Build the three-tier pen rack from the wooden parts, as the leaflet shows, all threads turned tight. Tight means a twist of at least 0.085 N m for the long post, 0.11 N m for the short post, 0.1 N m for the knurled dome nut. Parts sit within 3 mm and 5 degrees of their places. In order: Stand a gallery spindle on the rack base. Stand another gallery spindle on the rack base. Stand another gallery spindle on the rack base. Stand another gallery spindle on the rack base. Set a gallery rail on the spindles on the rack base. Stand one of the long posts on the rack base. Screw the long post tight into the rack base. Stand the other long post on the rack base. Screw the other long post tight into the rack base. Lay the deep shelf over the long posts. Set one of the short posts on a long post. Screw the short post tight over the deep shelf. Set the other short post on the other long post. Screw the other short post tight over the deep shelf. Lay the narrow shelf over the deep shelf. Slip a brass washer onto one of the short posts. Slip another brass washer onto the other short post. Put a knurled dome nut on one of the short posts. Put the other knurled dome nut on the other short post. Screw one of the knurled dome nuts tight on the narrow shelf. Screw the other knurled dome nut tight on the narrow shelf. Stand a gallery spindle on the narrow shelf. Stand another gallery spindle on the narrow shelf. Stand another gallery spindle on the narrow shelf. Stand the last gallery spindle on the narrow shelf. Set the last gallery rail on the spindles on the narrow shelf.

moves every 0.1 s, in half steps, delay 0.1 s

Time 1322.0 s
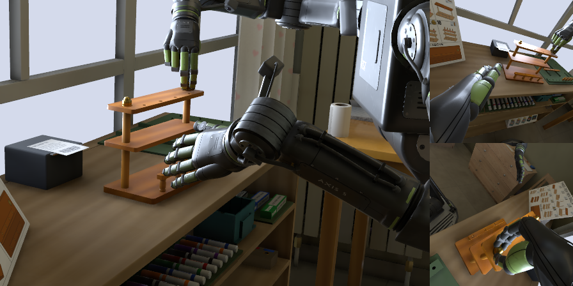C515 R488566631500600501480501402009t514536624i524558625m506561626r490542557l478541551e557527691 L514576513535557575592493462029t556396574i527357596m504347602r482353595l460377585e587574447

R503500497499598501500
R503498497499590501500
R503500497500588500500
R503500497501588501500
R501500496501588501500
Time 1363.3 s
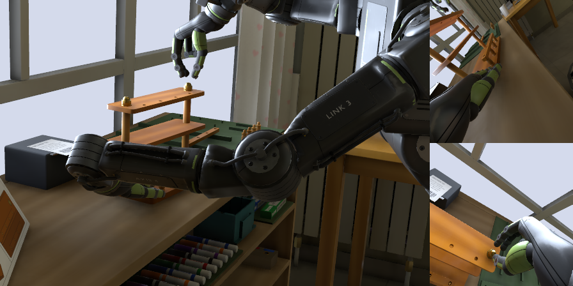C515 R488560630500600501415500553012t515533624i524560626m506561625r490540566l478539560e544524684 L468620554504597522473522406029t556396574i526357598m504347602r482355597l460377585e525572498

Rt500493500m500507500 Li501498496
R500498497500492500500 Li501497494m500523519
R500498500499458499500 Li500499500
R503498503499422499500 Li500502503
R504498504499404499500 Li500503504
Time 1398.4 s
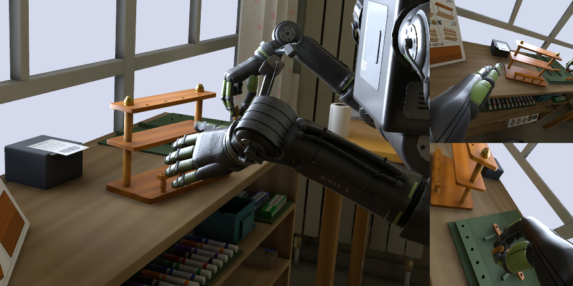C515 R515585668493600499403493476002t515537624i524557626m506551624r490541557l478541552e602580671 L514576513534557574592493462030t556396574i527356596m504347602r482355597l460377585e588572445

R447426431i498492497m500499500r500501499l500501499
R450426431
R450426431
R451428430
R451432427r500501499
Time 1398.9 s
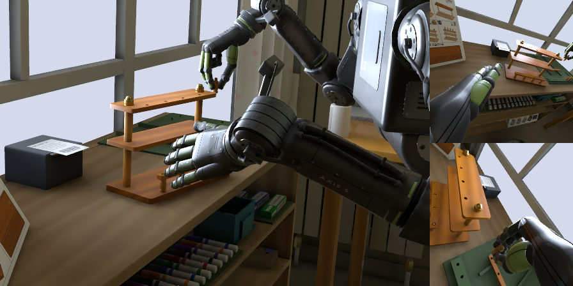C515 R500564648494600499403493476002t515537624i524557626m506551625r490542556l478542551e579566684 L514576513534557574592493462030t556396574i527356596m504347602r482355597l460377585e588572445

R451438424
R450452417e401450498
R447470409497502503500e394478471
R447486400
R450496397
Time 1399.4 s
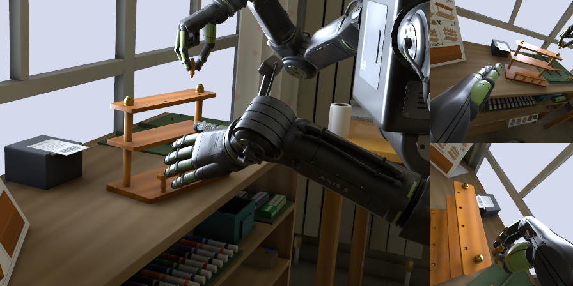C515 R486555624493600498403493477002t515537624i524557626m506551625r490543556l478542551e551556680 L514576513535557574592493462030t556396574i527356596m504347602r482355597l460377585e588572445

R452500397
R457502399
R461502397m501500500
R464502397
R468506404
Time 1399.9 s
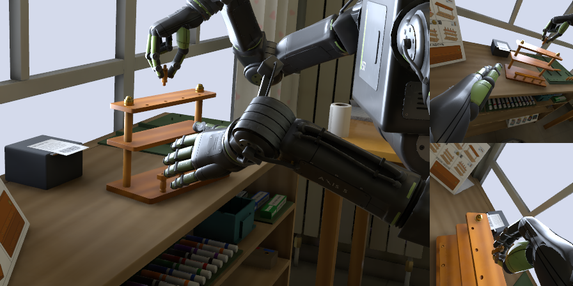C515 R474556596493600498403493477002t515537624i524557626m506551625r490543556l478542551e529558659 L514576513535557574592493462030t556396574i527356596m504347602r482355597l460377585e587572445

R474512418
R484520445
R494524472
R500516492
R501506501
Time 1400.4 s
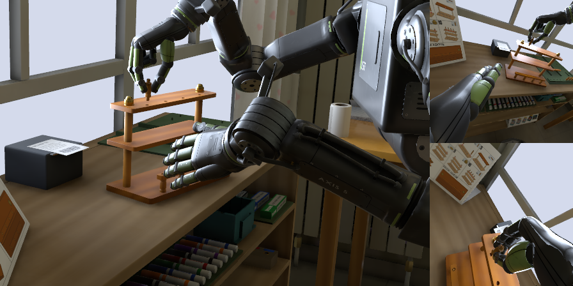C515 R471561586493600498403492477002t515537624i524557626m507551625r490543556l478542551e524560649 L514576513534557574592493462030t556396574i527356596m504347602r482355597l460377585e588572445

hold
hold
hold
hold
R504496504
hold
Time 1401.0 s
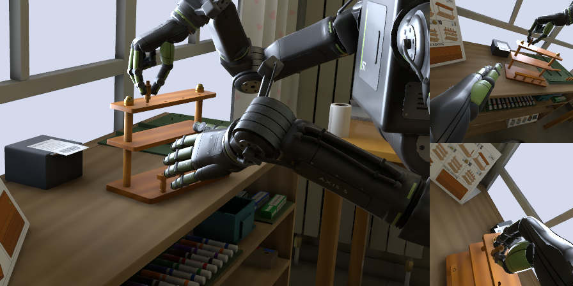C515 R471561586493600498403492477002t515537624i524557626m507551625r490543556l478542551e524560649 L514576513535557574592493462030t556396574i527356596m504347602r482355597l460377585e588572445

R504498504
R503498503
hold
hold
R500502506494500500500
R499504507492500500500
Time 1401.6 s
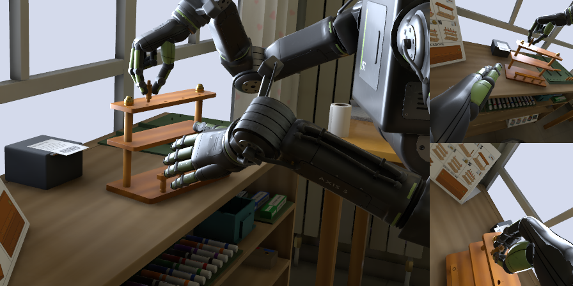C515 R471561586493600497403492477002t515537624i524557626m507551625r490543556l478542551e525560650 L514576513535557574592493462030t556396574i527356596m504347602r482355597l460377585e588572445

R499504507493500499500
hold
R501502501500500500500
R503502500
R504504501
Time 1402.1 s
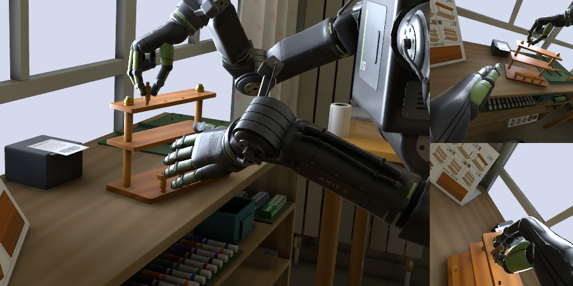C515 R471563587493600493403492477002t515537624i524557626m507551625r490543556l478542551e526562651 L514576513535557574592493462030t556396574i527356596m504347602r482355597l460377585e588572445

R503504503
hold
hold
hold
R501502501
R501504501
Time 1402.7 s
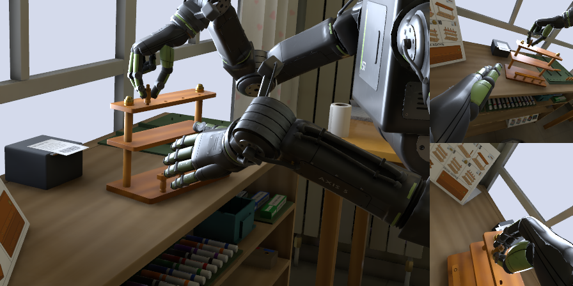C515 R471563587493600493403492477002t515537624i524557626m507551625r490543556l478542551e526562651 L514576513535557574592493462030t556396574i527356596m504347602r482355597l460377585e588572445

R501506501
R503504503t501506498i499494498
Rt500502499i500498499
Rt500499500i500501500m500501500
Rt500497500i499503500m500504500
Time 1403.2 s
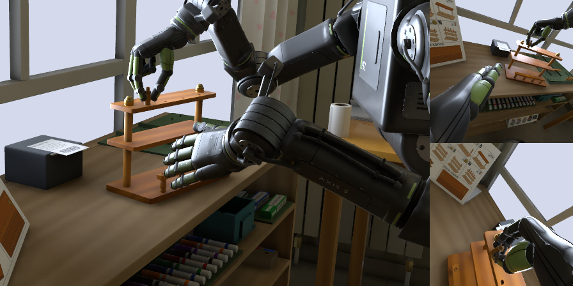C515 R471565587493600493403492477004t516536624i525558626m507551625r490543556l478542551e527563651 L514576513535557574592493462030t556396574i527356596m504347602r482355597l460377585e588572445

Rt500495500i500505500m500506500
Rt500490500i500509499m500517500r500498504l501498504
Rt500492500i500507499m500513500r500499504l500499503
Rt500496501i499504500m500508501r500498507l501498506
Ri499500500
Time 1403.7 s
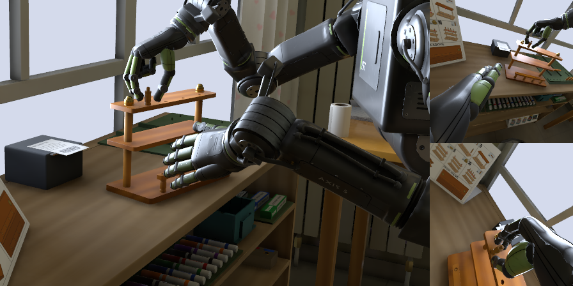C515 R471565587493600493403492477025t515527624i524567625m507566624r490541559l478540554e527563651 L514576513534557574592493462030t556396574i527356596m504347602r482355597l460377585e588572445

R501494501i500499500r500500504l500500503
R501488501r500500502l500500502
R501480501r500500502l500500502
R503472503t499499500i500501500m500501500
R510460515r500500502
